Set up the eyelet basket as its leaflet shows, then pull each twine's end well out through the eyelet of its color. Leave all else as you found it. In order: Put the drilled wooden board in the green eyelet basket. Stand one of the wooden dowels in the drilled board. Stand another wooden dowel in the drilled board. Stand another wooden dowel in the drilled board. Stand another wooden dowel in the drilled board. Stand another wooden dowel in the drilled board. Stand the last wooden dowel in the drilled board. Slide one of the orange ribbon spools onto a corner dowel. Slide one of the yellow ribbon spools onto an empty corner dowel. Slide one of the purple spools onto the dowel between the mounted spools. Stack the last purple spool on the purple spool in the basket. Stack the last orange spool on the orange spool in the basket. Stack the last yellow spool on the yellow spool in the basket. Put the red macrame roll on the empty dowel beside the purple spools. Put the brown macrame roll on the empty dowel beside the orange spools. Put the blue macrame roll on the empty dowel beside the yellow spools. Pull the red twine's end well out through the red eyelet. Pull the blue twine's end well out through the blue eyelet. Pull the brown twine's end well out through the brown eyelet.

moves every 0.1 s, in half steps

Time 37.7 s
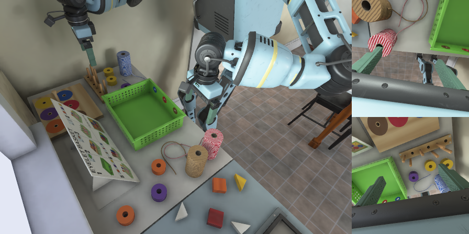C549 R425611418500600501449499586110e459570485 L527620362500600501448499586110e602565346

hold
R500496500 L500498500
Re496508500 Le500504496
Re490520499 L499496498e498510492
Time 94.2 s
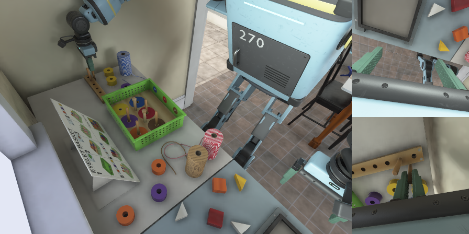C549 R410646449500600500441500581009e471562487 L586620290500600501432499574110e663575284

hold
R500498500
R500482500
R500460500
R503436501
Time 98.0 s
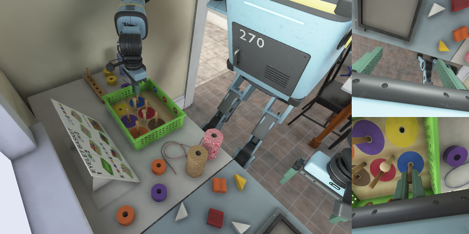C549 R468645408500600500441500581009e469566481 L587620290499600501432499574110e663575284

R500520500
hold
hold
R500508500
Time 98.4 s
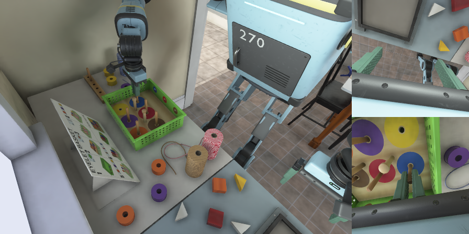C549 R468646408500600500441500581009e469566481 L587620290499600501432499574110e663575284

R500504500499500498513
R500502500
hold
hold
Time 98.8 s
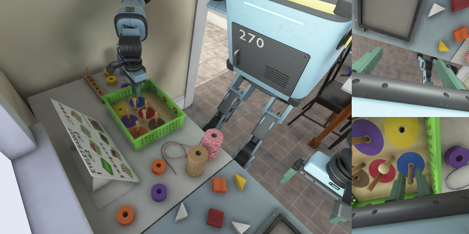C549 R468646408500600500441500581022e469566481 L586620290500600501432499574110e663575284

R500496500
R500480500
R496462502
R483448511
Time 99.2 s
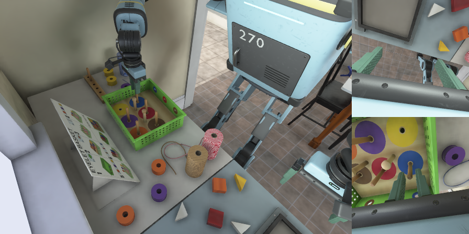C549 R468640408500600500441500581022e469565482 L586620290500600501432499574110e663575284

R462446523
R438468536
R416490546
R410500551
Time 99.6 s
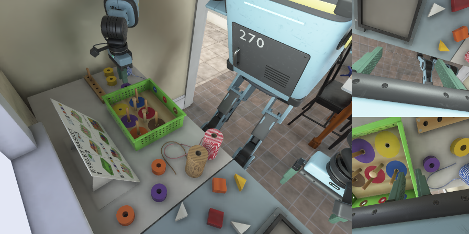C549 R453634417501600500442501581022e471560488 L586620290499600501432499574110e663575284

R408502552501500502500
R408502552
R408500552
R410500551e495490496
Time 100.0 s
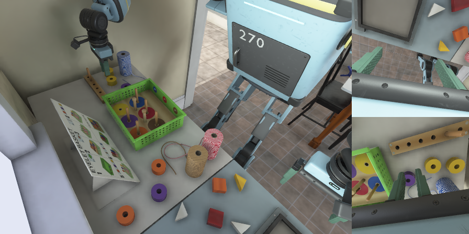C549 R432635428500600500442500581022e472558491 L586620290499600501432499574110e663575284

R410502551e492494489
R409500550
R415502548
R432502539
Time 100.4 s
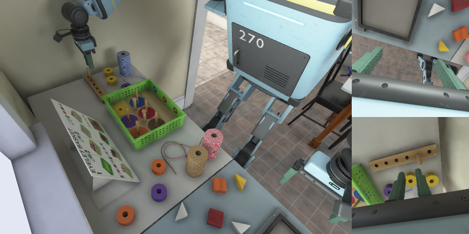C549 R413635439500600500442500581022e470558487 L586620290499600501432499574110e663575284

R454502525
R477500512
hold
hold
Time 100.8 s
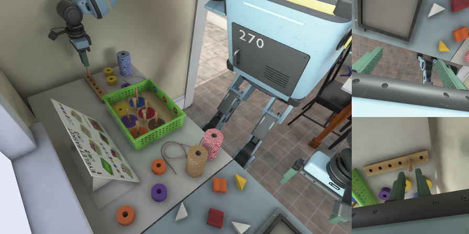C549 R409635441500600500441500581022e469559485 L586620290500600501432499574110e663575284

hold
R500514500
R500528500
R500538500
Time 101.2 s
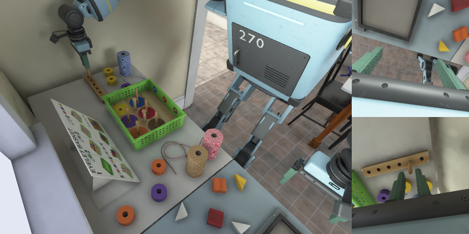C549 R409639442500600500441500581022e469560484 L586620290500600501432499574110e663576284

R500540500
R502536499
R500530500
R500518500
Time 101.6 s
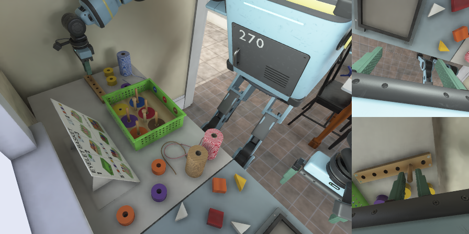C549 R409646442500600500441500581022e468563482 L586620290500600501432499574110e663576284

hold
hold
R500498500500500500478
hold
hold
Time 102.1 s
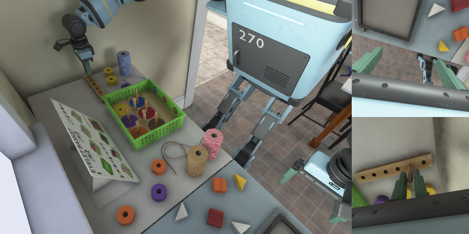C549 R409646442500600500441500581010e468564482 L586620290500600501432499574110e663576284

hold
R500498500
R500482500
R501464497
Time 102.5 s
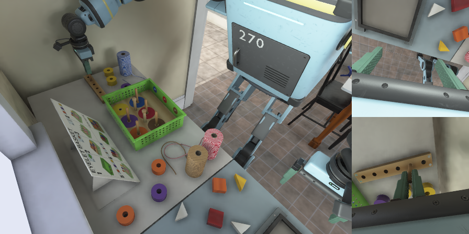C549 R409645442500600500441500581009e469563482 L586620290500600501432499574110e663576284

R513450486
R528444471
R547450452
R561464437
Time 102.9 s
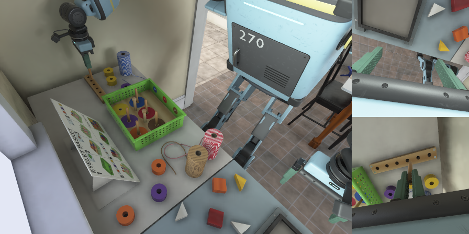C549 R415634435499600500441500581009e470559486 L586620290500600501432499574110e663575284

R567470430e495486496
R567472430e496492493
R567470430e492498486
R568474432
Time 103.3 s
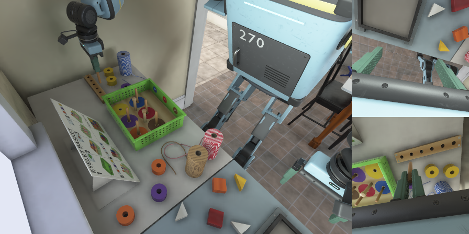C549 R429627419499600500442499581009e469557484 L586620290500600501432499574110e663575284

R567478430
R567484427
R567500430
R562514434
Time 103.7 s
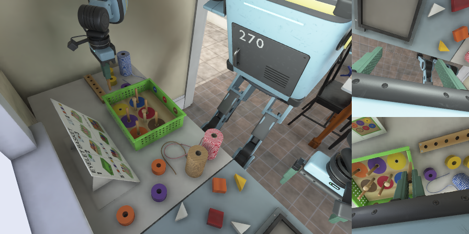C549 R444624404499600500442499581009e466560477 L586620290500600501432499574110e663576284

R548520449
R532518467499500498500e493506474
R515510485
R504502495
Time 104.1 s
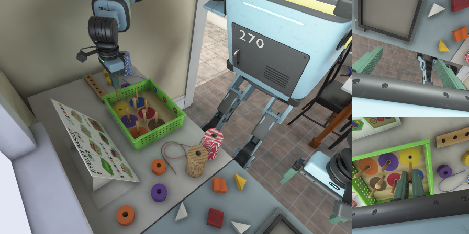C549 R452627396500600500442500581009e464562471 L586620290500600501432499574110e663575284

hold
hold
R498516501
R498532501
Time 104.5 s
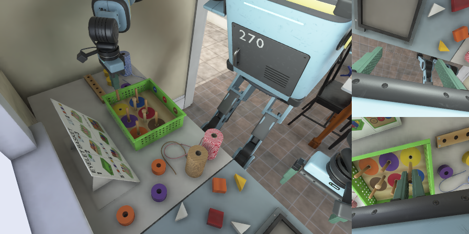C549 R452629396500600500442500581009e464562471 L586620290500600501432499574110e663575284

R500546500
R499550498
R499542498
R500532500
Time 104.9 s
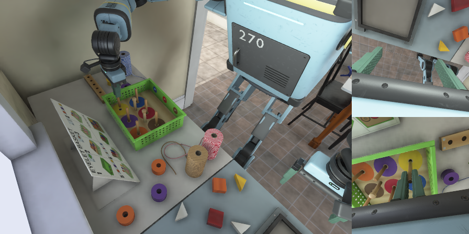C549 R452639396500600500441500581009e464566470 L586620290500600501432499574110e663576284

R500524500
R500518500
R500518500
R500522500
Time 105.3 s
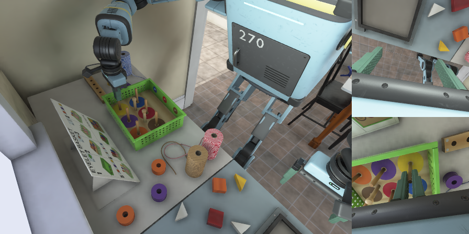C549 R452643396500600500441500581009e465568469 L586620290499600501432499574110e663575284

R500526500
R500526500
R500518500
hold
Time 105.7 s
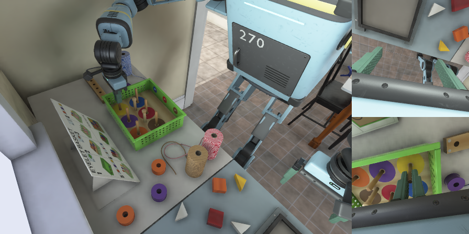C549 R452646396500600500442500581009e465569468 L587620291499600501432499574110e663575284

hold
R500508500 L477500499500494500460
R500504500500500500513 L452500496500486500460
L424502494500476500463e418534483
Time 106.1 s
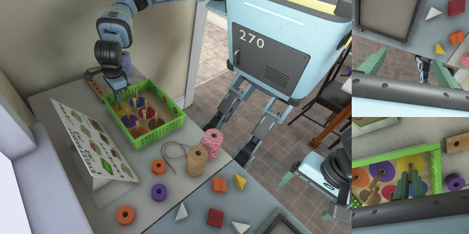C549 R452646396500600500442500581013e465569468 L582620290499600501429499570087e658580284

R500502500 L402502492500470500500e397514474
L392500490498468501500e390498473
L396502493498468501500e398488480
L417502495500476500500e419490489
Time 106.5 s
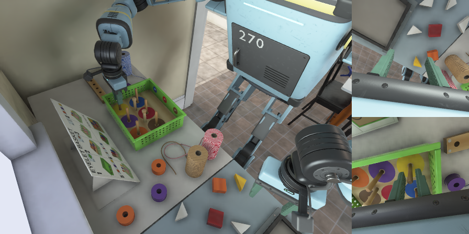C549 R452646396500600500442500581022e465569468 L559620288500600500414500551065e635581278

R500496500 L444500494500484500500e445492496
R503480501 L473502496498490501500e474496498
R501458497 L493500499
R497446490500492500500
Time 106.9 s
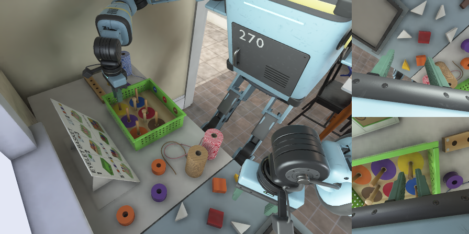C549 R452641395500600500441500581022e465567469 L551621288500600500410500544065e627580278

R493442479500482500540
R488456465500472500540
R486474458500466500540e488490457
R486480453500462500500
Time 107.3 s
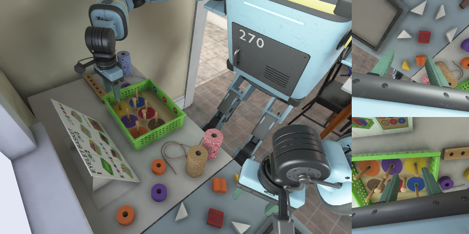C549 R450632388500600500427500568053e463565464 L552621288500600500410500544065e627580278

R486482453500462500500
R486482453500464500500
R486482453501464502500
R486482453501462502500
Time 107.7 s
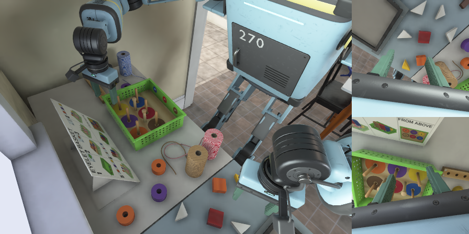C549 R446628378500600500410500544064e461564453 L552621288500600500410500544065e627580278

R486482453500462500500
R486482453500462500500
R486482453500464500500
R487482455498464501500
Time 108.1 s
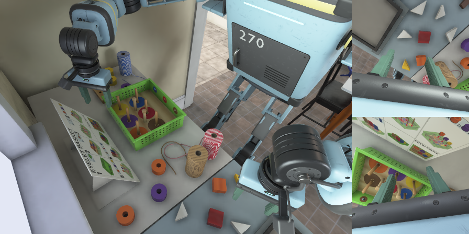C549 R443624367501600500401501517064e461563442 L552621288500600500410500544065e627580278

R486482458499464503500
R488486465501472502500
R494492476500482500500e502488474
R496496488500490500500
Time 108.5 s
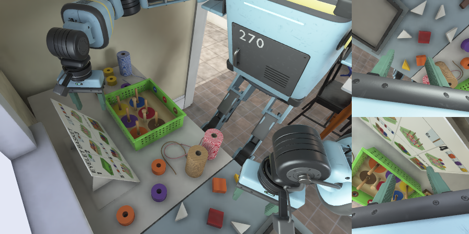C549 R441621360500600500400500495064e462561434 L552621288500600500410500544065e627580278

hold
hold
hold
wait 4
B500499496
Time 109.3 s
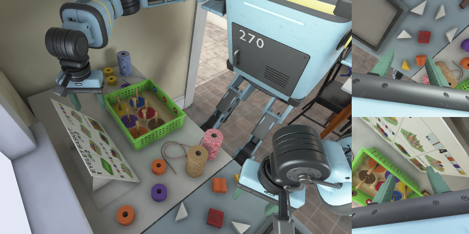C549 R441620359500600500400500494064e462560433 L552621288500600500410500544065e627580278

B500498486
B500497471
B499495457
B499493445
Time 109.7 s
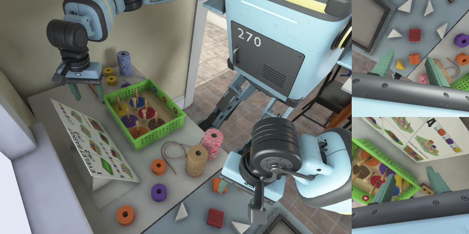C549 R436620373500600500400500502064e463560445 L541621293500600500414500551065e615580277

B499492437
B499492431
R500502500 B499492430
B499492432
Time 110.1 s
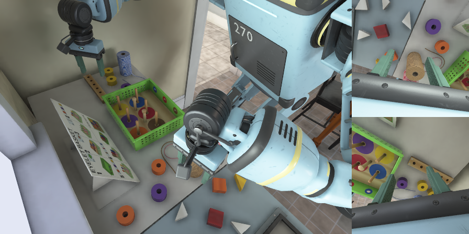C549 R430621410500600500403500522064e471560475 L516621310500600500427500568065e585580279

B499492437
B499493446
B499495458
B499497471
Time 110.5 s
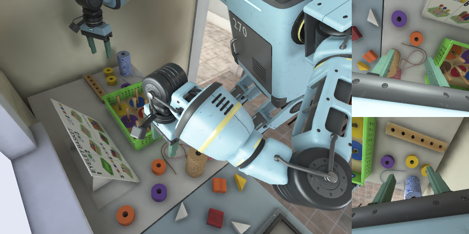C549 R430621442500600500408500539064e482560498 L498621328500600500439500579065e561580285

B500499486
hold
hold
hold
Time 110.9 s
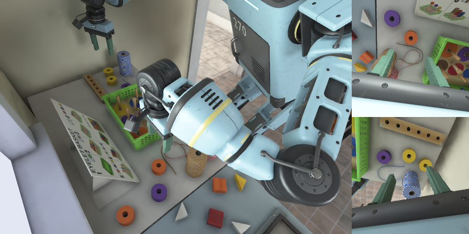C549 R431621445500600500409500541064e484560501 L496621330500600500441500581065e558580286

hold
L500518500
L500540500
L498558501
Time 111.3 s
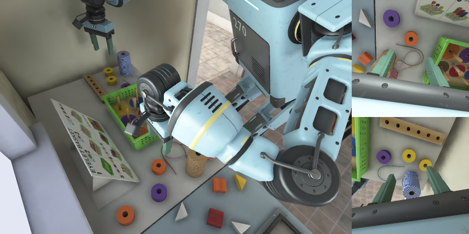C549 R431621446500600500409500541064e484560501 L496625330500600500441500581065e559581287

L498566501
L497570499500502500500
L499572498
L500572500
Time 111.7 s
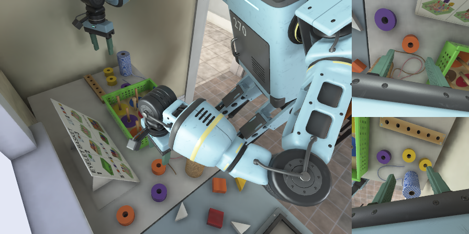C549 R431621446500600500409500541064e484560501 L495640330500600500442500581065e561587289

L498570501
L498566501
L500562500
L500552500e502512508
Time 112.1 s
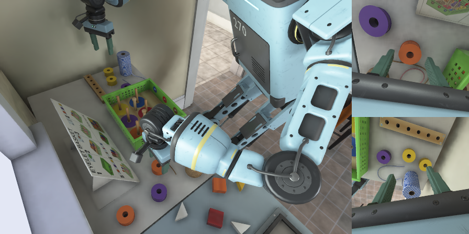C549 R431621446500600500409500541064e484560501 L495655330500600500442500581065e562593292

L500538500
L497520499
hold
L500500500
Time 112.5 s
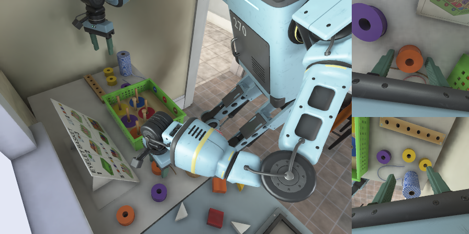C549 R431621446500600500409500541064e484560501 L495661330500600500442500581065e562594293

L502500499500500500495
L502500499
L500500500500500500495
hold
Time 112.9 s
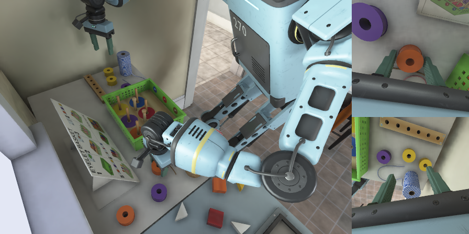C549 R431621446500600500409500541064e484560501 L495661330500600500442500581056e562594293

L500500500500500500495
hold
L500500500500500500495
hold
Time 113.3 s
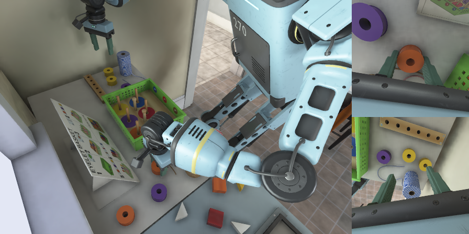C549 R431621446500600500409500541064e484560501 L495661330500600500442500581048e562594293

L500496500500500500495
L499480503
L497460506
L485440522
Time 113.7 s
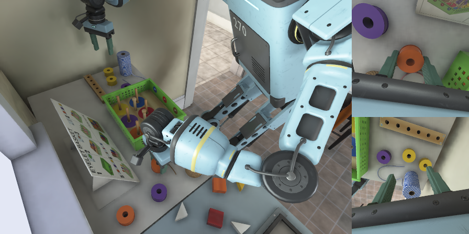C549 R431621446500600500409500541064e484560501 L495656331500600500442500581048e562593292

L472426540
L466422555
L463426561
L456438569e433486541
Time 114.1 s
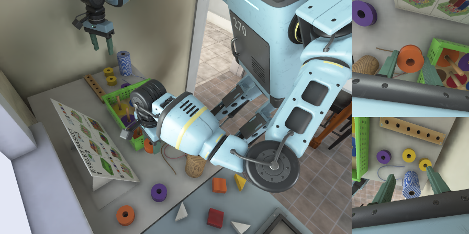C549 R431621446500600500409500541064e484560501 L488640342500600500442500581048e551590297

L452454576e430486552
L451470581e433492561
L450482580e440494565
L460492565
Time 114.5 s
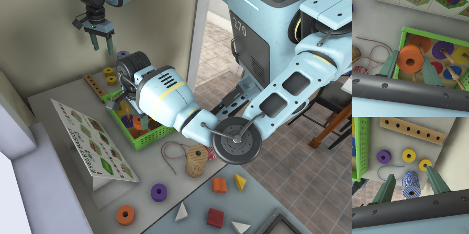C549 R431621446500600500409500541064e484561501 L477632359500600500442501581048e536588310

L474494544
L486498521
hold
hold
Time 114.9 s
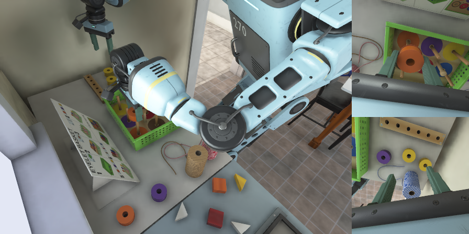C549 R431621446500600500409500541064e484560501 L473631365500600500442500581048e532587316

hold
hold
R502520499 L504512495
R502540499 L507524492
